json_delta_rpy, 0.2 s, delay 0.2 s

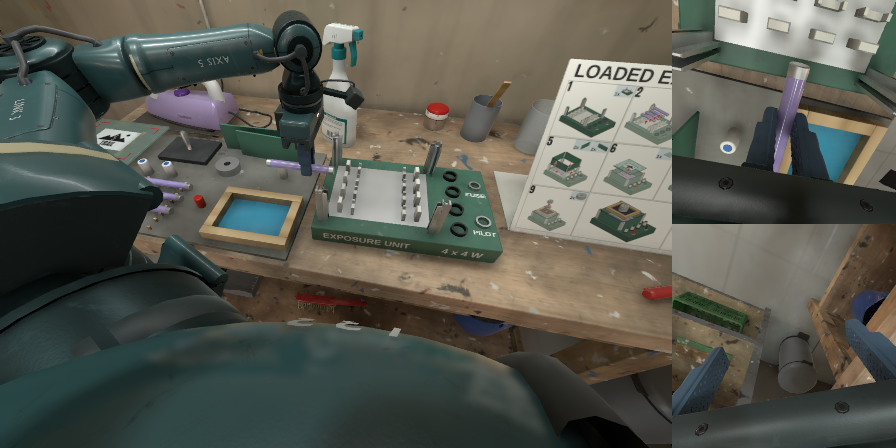R 290 -366 162, 1 -1 -100, 49 87 0, 110. L 404 340 96, -1 0 -100, -90 -43 1, 14. Base. Head 36 50. Camera 92 45 427, 52 38 -77, 59 -81 0

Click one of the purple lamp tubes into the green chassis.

{"left": {"position": {"x": 34.3, "y": -30.0, "z": 1.7}, "rotation": {"roll": 0.3, "pitch": -0.1, "yaw": 0.5}, "grip": 0.00}}
